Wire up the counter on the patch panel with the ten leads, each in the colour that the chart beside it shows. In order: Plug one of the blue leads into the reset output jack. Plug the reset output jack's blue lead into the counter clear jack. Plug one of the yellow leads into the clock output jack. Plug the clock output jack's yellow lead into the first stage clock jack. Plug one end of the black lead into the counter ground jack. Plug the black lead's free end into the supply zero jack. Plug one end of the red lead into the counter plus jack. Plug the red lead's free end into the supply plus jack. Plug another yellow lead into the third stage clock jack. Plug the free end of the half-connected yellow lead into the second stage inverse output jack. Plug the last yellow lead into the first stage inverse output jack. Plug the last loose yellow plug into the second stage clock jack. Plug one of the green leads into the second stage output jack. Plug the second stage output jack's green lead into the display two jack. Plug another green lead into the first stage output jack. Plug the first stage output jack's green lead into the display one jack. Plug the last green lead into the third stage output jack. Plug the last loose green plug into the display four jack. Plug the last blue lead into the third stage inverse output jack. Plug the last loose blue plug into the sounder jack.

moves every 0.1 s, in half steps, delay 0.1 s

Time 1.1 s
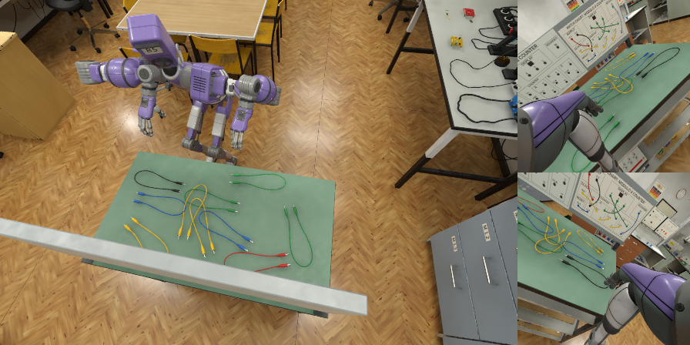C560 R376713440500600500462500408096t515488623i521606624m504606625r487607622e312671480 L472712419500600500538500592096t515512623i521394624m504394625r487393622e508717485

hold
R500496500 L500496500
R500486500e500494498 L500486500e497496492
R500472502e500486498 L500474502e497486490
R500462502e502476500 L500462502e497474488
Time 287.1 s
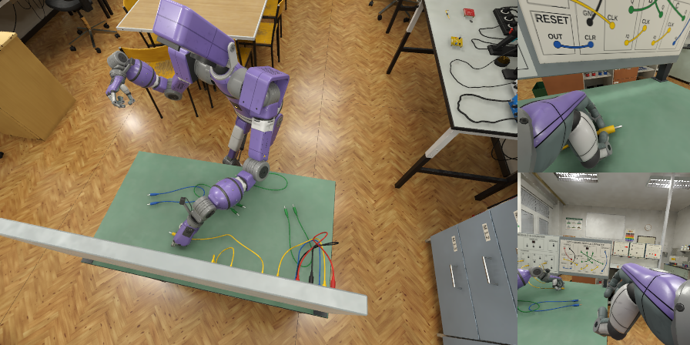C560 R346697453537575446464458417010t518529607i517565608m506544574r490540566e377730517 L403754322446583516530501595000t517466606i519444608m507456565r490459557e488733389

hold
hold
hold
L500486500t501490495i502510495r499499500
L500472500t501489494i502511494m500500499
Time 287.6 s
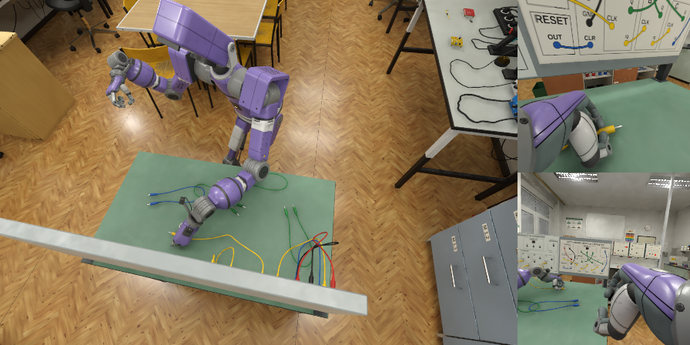C560 R346697453537575446464458417010t518529607i517565608m506544574r490540566e377730517 L403754322446583516530501595001t517466606i519444608m507455563r490458556e488733389

L502460499t502488494
L502456499i502512493
L500470500
hold
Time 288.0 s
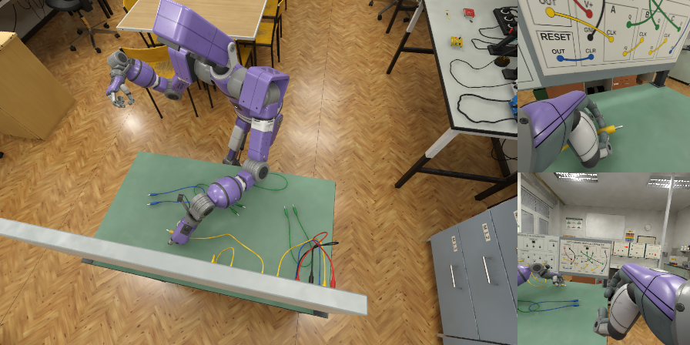C560 R346697453537575446464458417010t518529607i517565608m506544574r490540566e377730517 L403747322446583516530501595001t518465606i520444609m507455563r489457556e488732387

L500500500503500500500
hold
L500500500500500500500
hold
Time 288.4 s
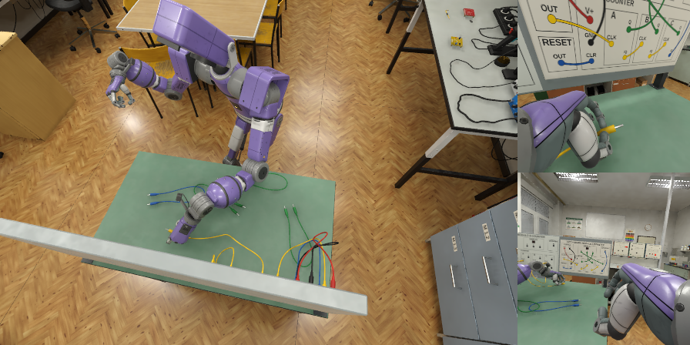C560 R346697453537575446464458417010t518529607i517565608m506544574r490540566e377730517 L403745322446582517530500595001t518466607i521445609m507455563r489457556e488731387

L513490507503498500500
L534476517506496501500
L561458523512488499500
L585442528519480498500i500512492
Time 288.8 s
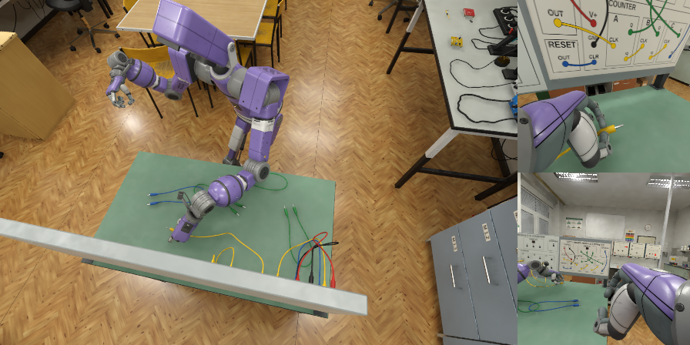C560 R346697453537575446464458417010t518529607i517565608m506544574r490540566e377730517 L408742325446582518528498596001t518466607i521445609m507455563r489457556e492733388

L600436518527470499500t502485491i501514490
L606434506532460498500t503482489i502516488
L603440489533452497500t503480487i503518486
L594448477532448495500t503478486i505520485
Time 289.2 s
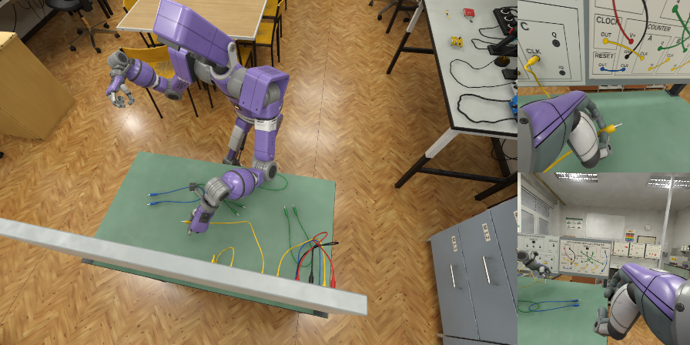C560 R346697453537575446464458417010t518529607i517565608m506544574r490540566e377730517 L426730328442579519507481598001t518466607i519445608m507455563r489457556e498733387

L588456470531444494500t503476484i505522483
L580464466528442493500t503475483
L575472462525440496500e511466466
L570476460522438496500i505522482e557450453
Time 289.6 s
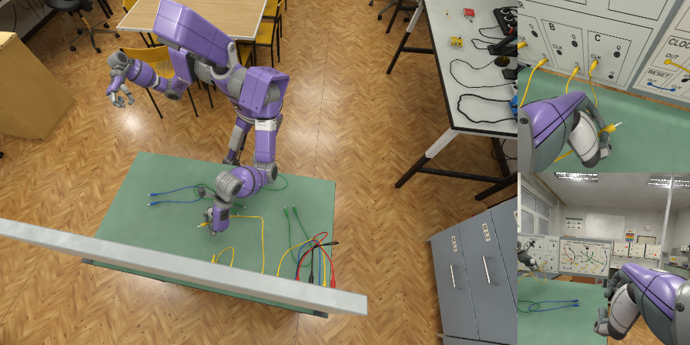C560 R346697453537575446464458417010t518529607i517565608m506544574r490540566e377730517 L445720323437577512469461587001t519466607i519445609m507455563r489457556e498728381

L568482457519438495500e586434448
L570484453516436495500e590424453
L568488450513438497500e569430464
L569492446510436497500e549436472
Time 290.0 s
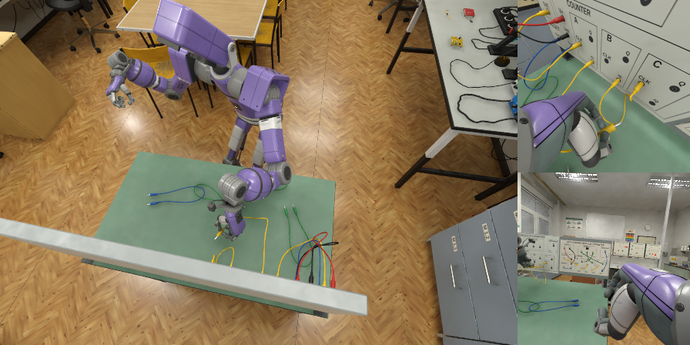C560 R347697453537575446464458417010t518529607i517565608m506544574r490540566e377730517 L460716313438578493434452558001t519465607i519445609m507455563r489457556e513715372

L568496444509442498500e528450481
L563500444506450498500e511464484
L549504449504462499500e507470487
L540504454502470499500e510466487
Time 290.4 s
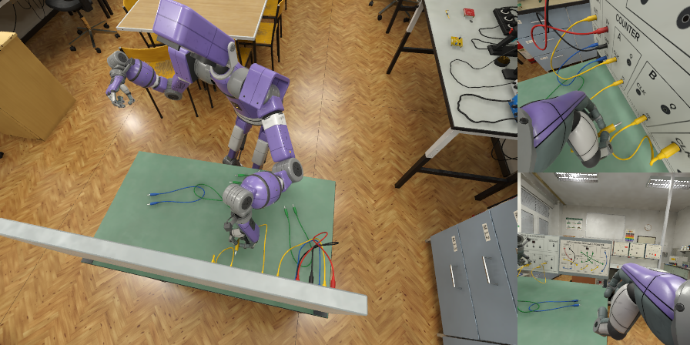C560 R346697453537575446464458417010t518529607i517565608m506544574r490540566e377730517 L474715301446580474416450522001t519465607i519445609m507455563r489457556e520704368

L522502457500482500500t502476482e506464488
L502502458500494500500t502480486i504518486r500499499e489472486
L495500464t501484490i503515490m500499498r500499498
L493500478t501485490i503514490m500499499r500499499
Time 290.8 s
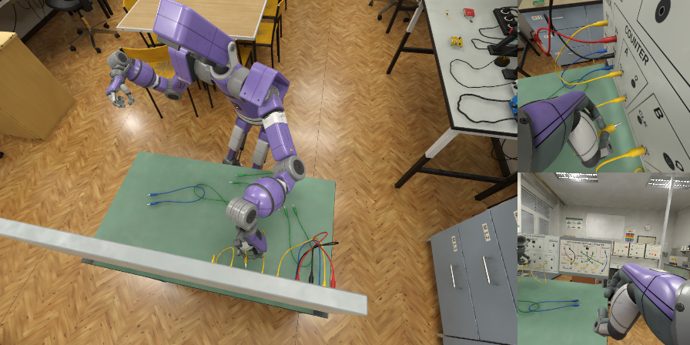C560 R347697453537575446464458417010t518529607i517565608m506544574r490540566e377730517 L480716291450581467414450509001t519465607i519445609m507455563r489457556e520697365

L496498488t500487492i502512492
L498498494t500488493
L499500496m500501501r500501501
hold
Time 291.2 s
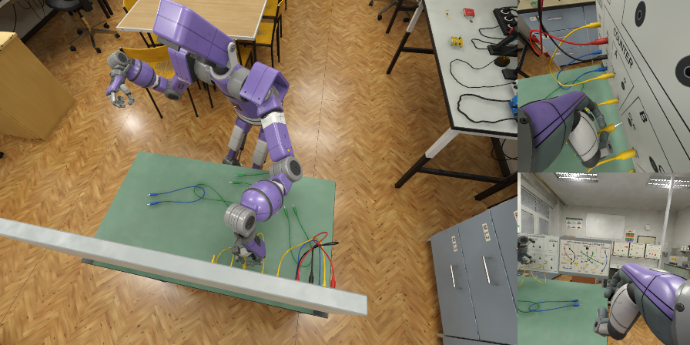C560 R346697453537575446464458417010t518529607i517565608m506544574r490540566e377730517 L479716288450581467414450509001t518465607i521444609m507454561r489456555e517696363

hold
hold
L501500512
L507500525
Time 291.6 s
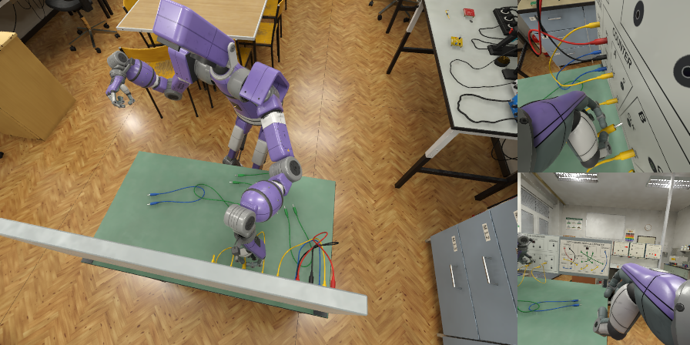C560 R346697453537575446464458417010t518529607i517565608m506544574r490540566e377730517 L479716287450581467414451509000t517465607i522445609m507455562r489457556e517696363

L512500544e538510513
L511504560499502498500t503488493e560502519
L499518574495512496500t503487493i500513491e576494527
L488534583492524493500t503484491i500515489e576498532
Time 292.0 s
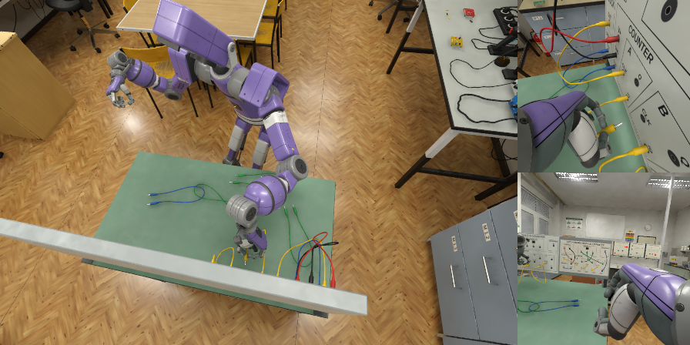C560 R346697453537575446464458417010t518529607i517565608m506544574r490540566e377730517 L481716296451580467413451510000t517465607i522445609m507455562r489457556e525698366

L477544584486540488500t504482489i502517487e567502534
L468548583481552485500t504479486i504518486e563502535
L465542573478558484500t504477484i505520485e553494529
L465538560476558486500t503474481i505522483
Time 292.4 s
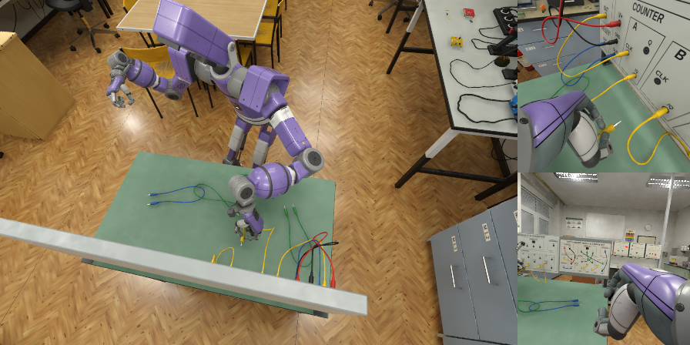C560 R346697453537575446464458417010t518529607i517565608m506544574r490540566e377730517 L476725314449581471416461538002t519466608i519445608m507455562r489457556e540698374

L464534551475558484500
L463534544475558484500
L461542538478556484500
L460550534479554486500t503476482i504519485
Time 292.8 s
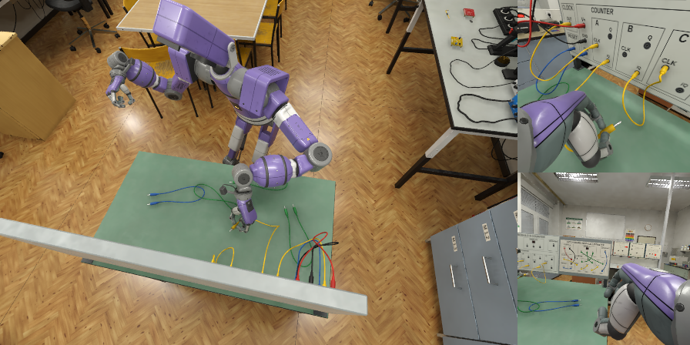C560 R346697453537575446464458417010t518529607i517565608m506544574r490540566e377730517 L468732325449583478437481575001t519466608i519445608m507455562r489457556e547696378

L463550524481542489500t503474480i505521484
L467550513487530493500
L475548504491520495500t503475481i504519485
L482542499495514496500t502479485i503516489m500499499r500499499
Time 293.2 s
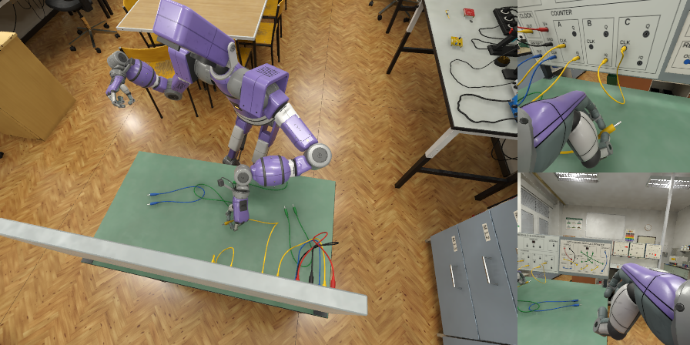C560 R346697453537575446464458417010t518529607i517565608m506544574r490540566e377730517 L460743330451585483463497593001t519467608i519445608m507455562r489457556e548700380

L489536499t502483489i503512493
L497530500t502486490i502510494
L500524500
L500520500t501486490i502510494m500501501
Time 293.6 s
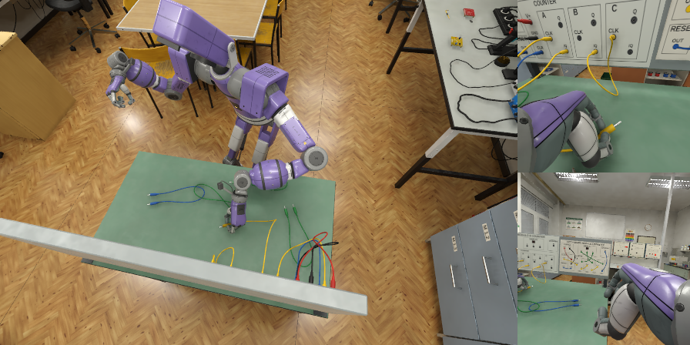C560 R346697453537575446464458417010t518529607i517565608m506544574r490540566e377730517 L457751330451586484469500595002t519467608i519445608m507454561r489456555e546705381

L500516500
L500512500t501490494i502508495m500500501
Lt500497498i501503498m500499500
Lt500501501i500500499m500499499
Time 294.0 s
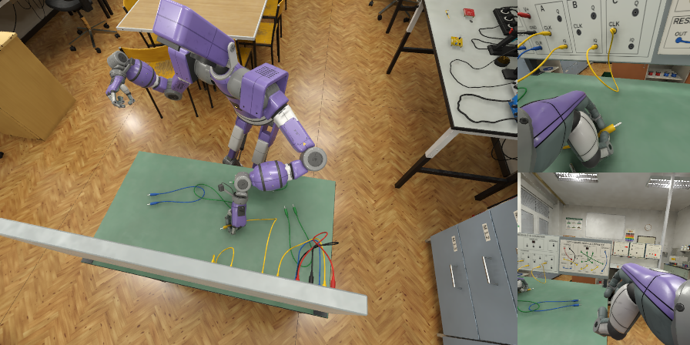C560 R346697453537575446464458417010t518529607i517565608m506544574r490540566e377730517 L457755330451586484469500595001t519466607i519444609m507455562r489456555e546706382

Lt500502501i500499500
Lt500503501i499498500
Lt500503500i499497500
Lt499506499i498492499m500501505r500502504
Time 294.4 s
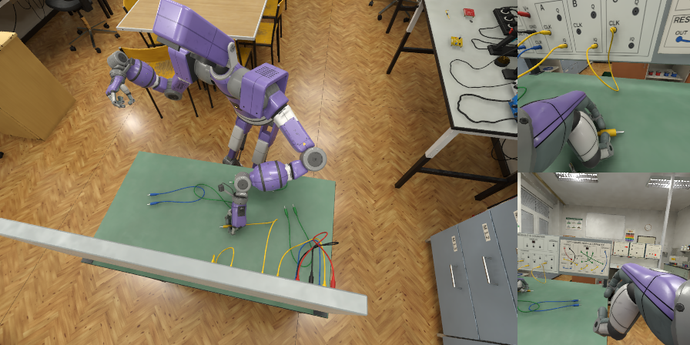C560 R346697453537575446464458417010t518529607i517565608m506544574r490540566e377730517 L457755330451586484469500595004t519468608i519444609m507454561r489456555e545706382

Lt499503499i499493499m500503507r500501505
Lt499501499m499500507r501503507
Lt499498500m499501507r501502507
Lm500500506r501502506
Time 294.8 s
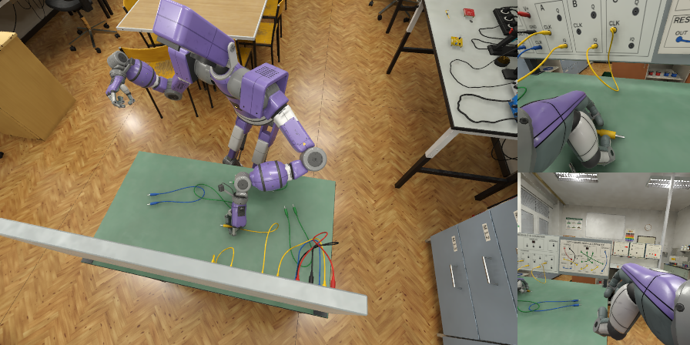C560 R346697453537575446464458417010t518529607i517565608m506544574r490540566e377730517 L457755330451586484469500595011t518472606i518436608m506456568r490459561e545706382

Lm500500502
Lm500500502r500500502
Lm500500502
L503498500m500500502
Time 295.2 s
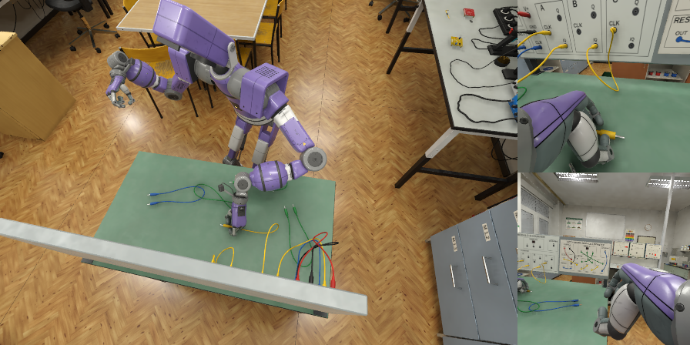C560 R346697453537575446464458417010t518529607i517565608m506544574r490540566e377730517 L457755330451586484469500595010t517470607i517435608m506456572r490460566e546706382

L512486503m500500501
L523472507
L529466511
L531466511
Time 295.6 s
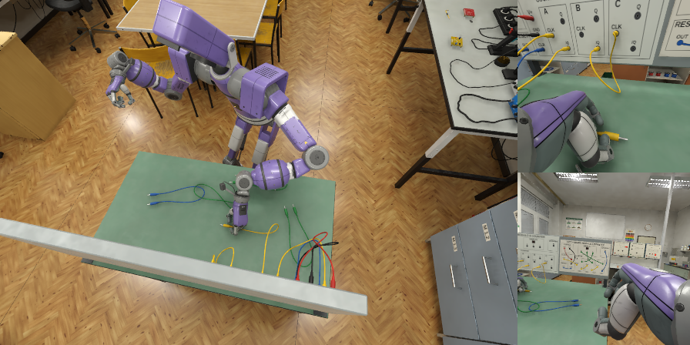C560 R346697453537575446464458417010t518529607i517565608m506544574r490540566e377730517 L460752331451586484469500595010t517470607i517435608m506456574r490460566e548703382

L530466509
L526468508
L516480505
hold
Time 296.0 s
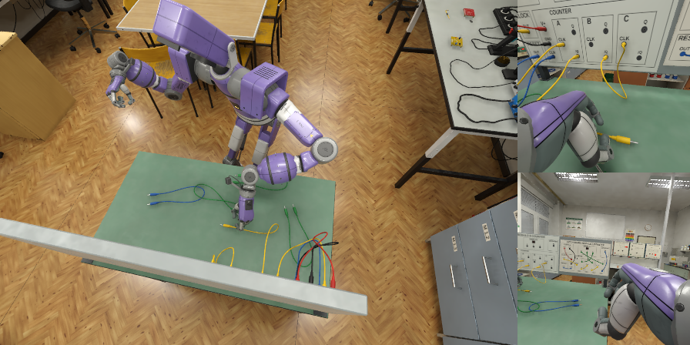C560 R346697453537575446464458417010t518529607i517565608m506544574r490540566e377730517 L466744333451586484469500595010t517470607i517435608m506456574r490460566e554692383

L500500500
hold
L497500500500502500500
L489506499498512501500
L478510494500522503500
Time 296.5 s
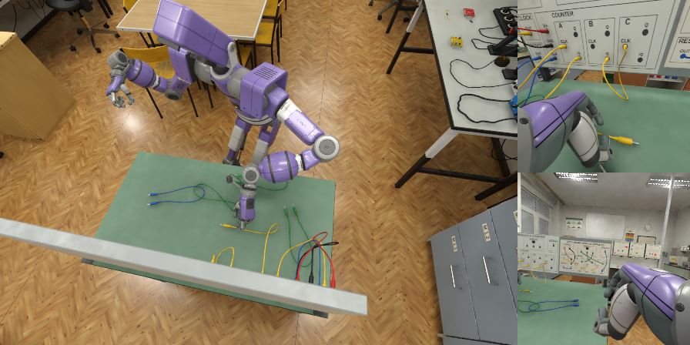C560 R346697453537575446464458417010t518529607i517565608m506544574r490540566e377730517 L467744334451586484469500595010t517470607i517435608m506456574r490460566e555690383

L474514492500528503500
L471516492500532503500
L472518494500534503500
L477518493500534503500
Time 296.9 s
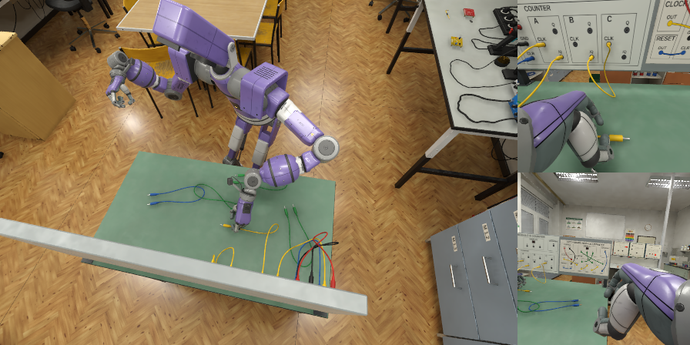C560 R346697453537575446464458417010t518529607i517565608m506544574r490540566e377730517 L461746333447585494488500599010t517470607i517435608m506456574r490460566e554691383

L482518494501534504500
L488516494501532504500
L492516496498526504500
L495518496498516501500
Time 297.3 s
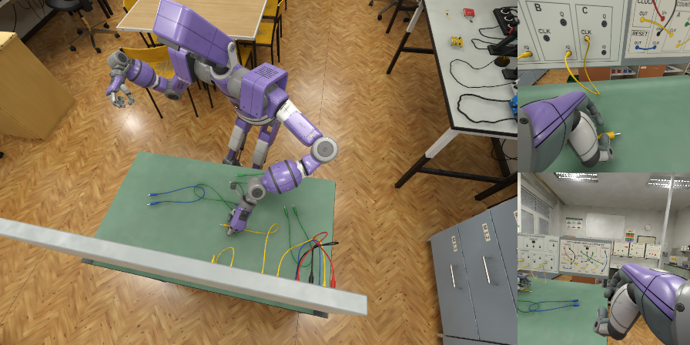C560 R346697453537575446464458417010t518529607i517565608m506544574r490540566e377730517 L457750332446583508514499599010t517470607i517435608m506456574r490460566e553692382

L497518500
L499514498t500497500i500503500
L500514500t500495500i501505500
L500512500
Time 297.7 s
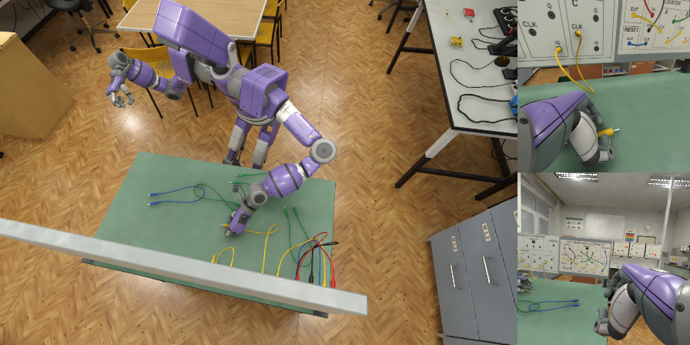C560 R346697453537575446464458417010t518529607i517565608m506544574r490540566e377730517 L456754331446583511521500598009t517470607i518436608m506456574r490460566e553693382

Li501505500
L500504500i500505500
L500504500t500499500i500505500
L500504500t500498500i500503500
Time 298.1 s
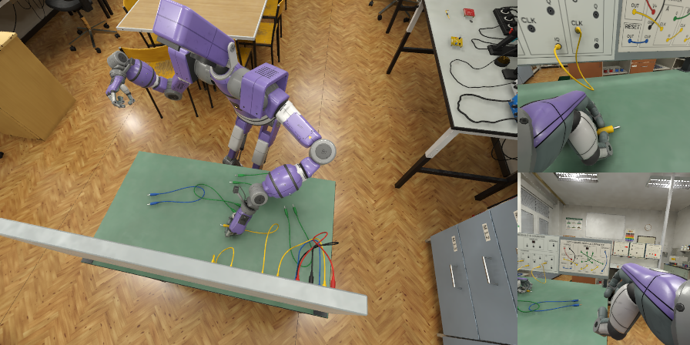C560 R346697453537575446464458417010t518529607i517565608m506544574r490540566e377730517 L456755331446583511521500598001t517465607i519442608m506456574r490460566e552694382

L501506502t501498498i501504498
Lt501492495i502509495m500500497r500500497
L500498500t501486492i503515491
L500490500t501485492i503515491m500500497r500500497
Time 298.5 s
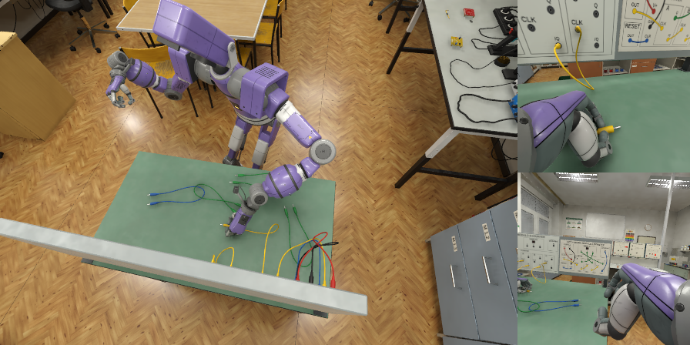C560 R346697453537575446464458417010t518529607i517565608m506544574r490540566e377730517 L456756331446583511520500598000t518465606i519443608m506456573r490460566e552695382

L500488500t501487493i502514492m500500497r500500497
L500494500t501491495i502509494m500500497r500500497
Lt501493496i501507495m500500497r500500497
Lm500500497r500500497
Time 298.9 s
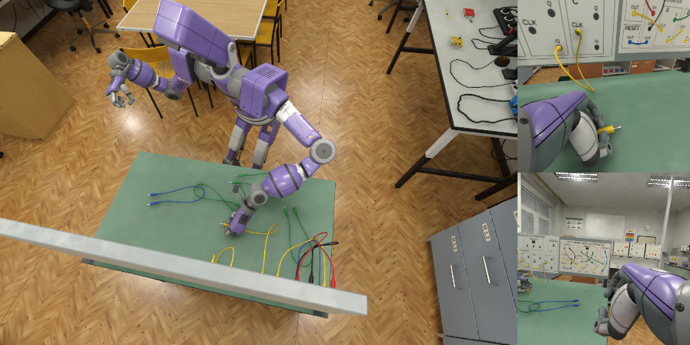C560 R346697453537575446464458417010t518529607i517565608m506544574r490540566e377730517 L456754332446583511520500598000t518465606i520444609m506456569r490460561e553694382

Li501507496m500500497
Lm500500497r500499497
hold
Lm500499498
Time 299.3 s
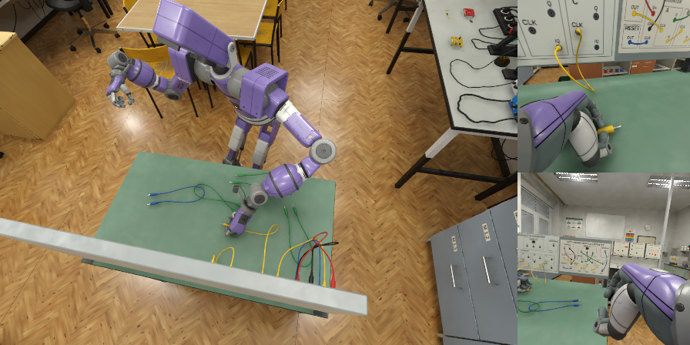C560 R346697453537575446464458417010t518529607i517565608m506544574r490540566e377730517 L456754331446583511520500598000t518465606i519444608m506456566r490459558e553694382

Lm500499498r499499499
L500494500t501490495i501510494
L500482500500500503500t501489494i501511493r500498499
L500464500i501512493
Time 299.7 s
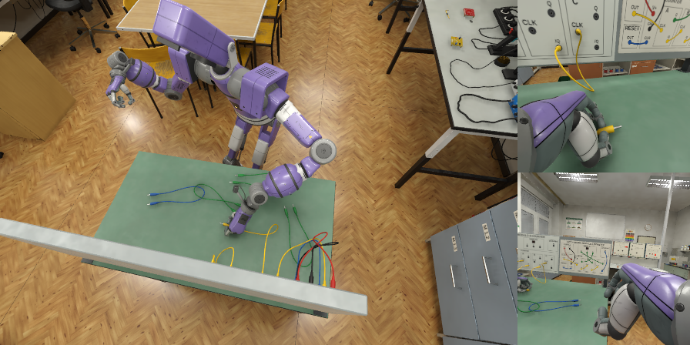C560 R346697453537575446464458417010t518529607i517565608m506544574r490540566e377730517 L456754332446583511520500598000t518465606i520444608m506455563r490458556e553693382

L500444500
L508424497503494500500t501488494
L518410491510482503500
L528410478516468505500
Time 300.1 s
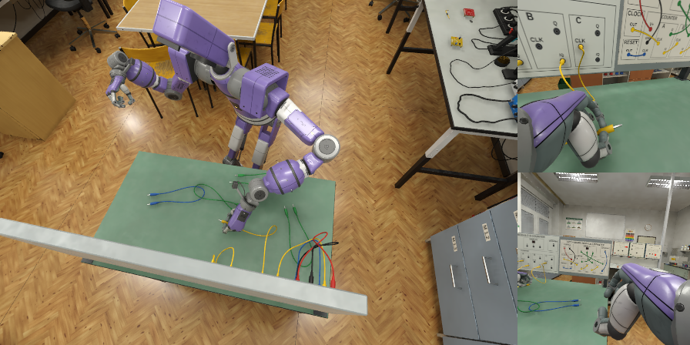C560 R346697453537575446464458417010t518529607i517565608m506544574r490540566e377730517 L457743331445583511519500598000t518465606i521444608m506455563r490457556e555687382

L536422465523454507500t502487493i500513492
L538436455529446511500t502485491i500515490
L537452453530442509500t503482489i502517488
L536460455530442509500t503480487i502518486
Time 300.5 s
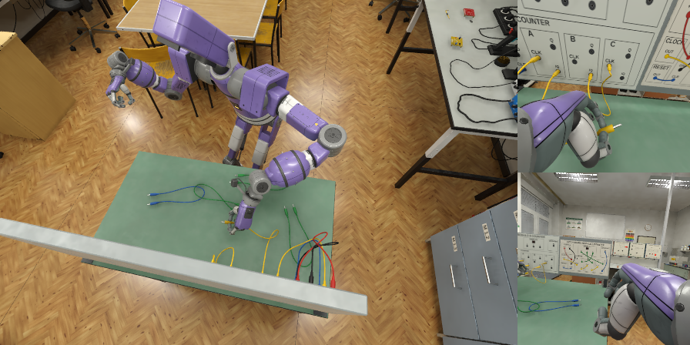C560 R346697453537575446464458417010t518529607i517565608m506544574r490540566e377730517 L464726324437578505489485598000t517465607i520444609m506455563r490457556e557677382

L531470458530442509500t504478485i504520484
L530474461529442511500t504476484i505522483e481524485
L530478464530442509500e475526481
L530482464529442508500e466528476
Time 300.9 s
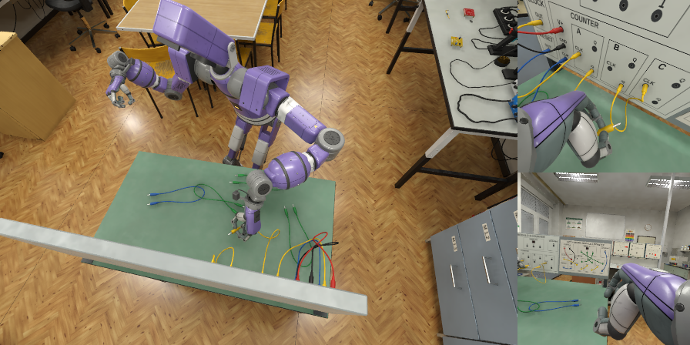C560 R346697453537575446464458417010t518529607i517565608m506544574r490540566e377730517 L471718315431572493451462579000t518464606i519445608m506455563r490457556e554680380

L527486464529442508500
L525488460530442509500
L523492454530442509500
L519498447526450508500
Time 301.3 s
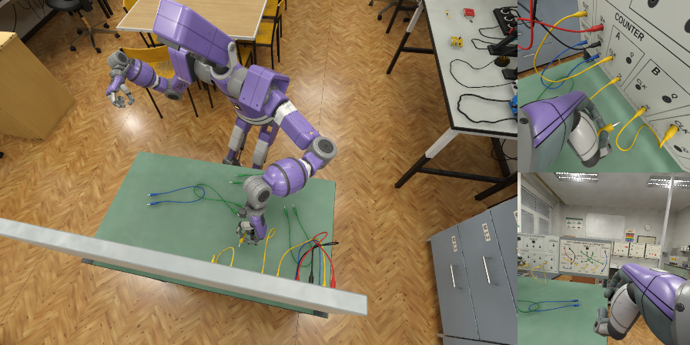C560 R346697453537575446464458417010t518529607i517565608m506544574r490540566e377730517 L477714306432570479429443541000t518464606i519444609m506455563r490457556e547686374

L515504441519460505500
L506506442512474503500
L498504448
L493502462
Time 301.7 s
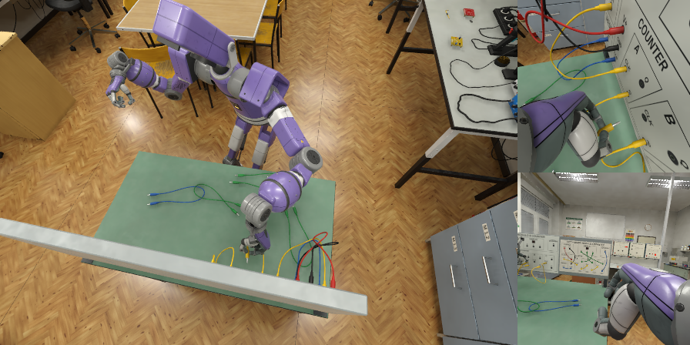C560 R346697453537575446464458417010t518529607i517565608m506544574r490540566e377730517 L481715294436571471424435509000t518464607i519444609m506455563r490457556e534690367

L495500474
L498498484t502479485i505521484
L498500491t501483489i504517488m500499499r499500499
L499500496t500487492i503514491m500499498
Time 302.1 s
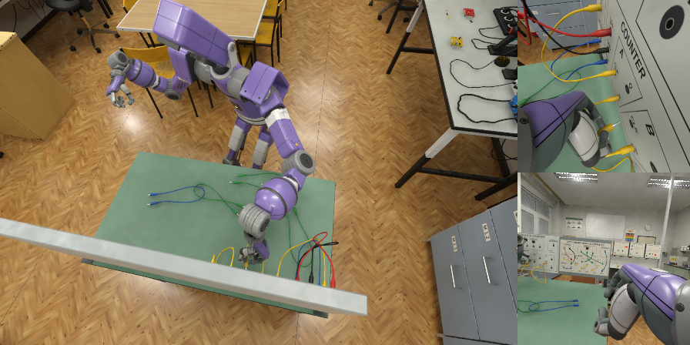C560 R346697453537575446464458417010t518529607i517565608m506544574r490540566e377730517 L480715288436571470424435508000t518464606i519444609m506455563r490457556e528690365

L499500498t500489494i502512493
Lm500500499
Lm500500501
hold
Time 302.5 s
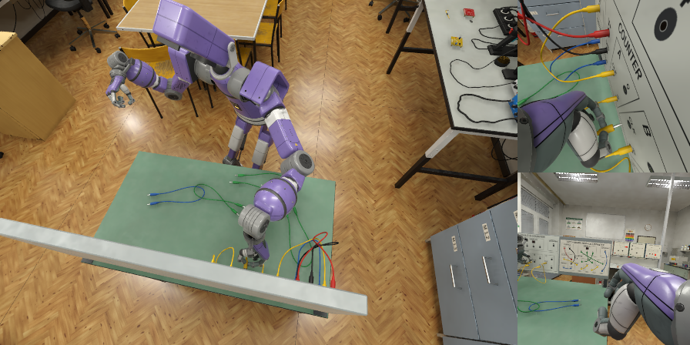C560 R346697453537575446464458417010t518529607i517565608m506544574r490540566e377730517 L480715287436571470424435508000t517465607i522445609m506454561r489457555e527690365

hold
hold
hold
Lt503488493i497511493r501500501
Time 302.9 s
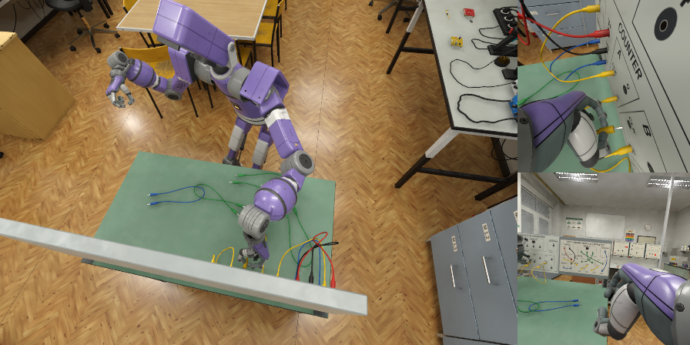C560 R346697453537575446464458417010t518529607i517565608m506544574r490540566e377730517 L480715287436571470424435508000t516465607i524445609m506454562r489457555e527690365

hold
hold
hold
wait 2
L500506497498502501500t504488492i497511492
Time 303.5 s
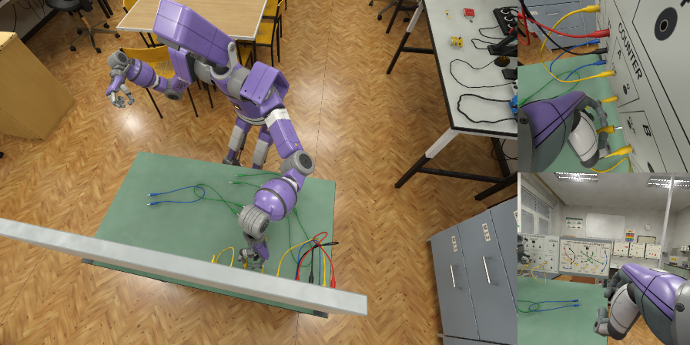C560 R346697453537575446464458417010t518529607i517565608m506544574r490540566e377730517 L480715287436571470424435508000t516465607i524445609m506454562r490457556e527690365

L499510493496506501500
L498512491496506501500
L499512493496506501500
L499514493496506501500
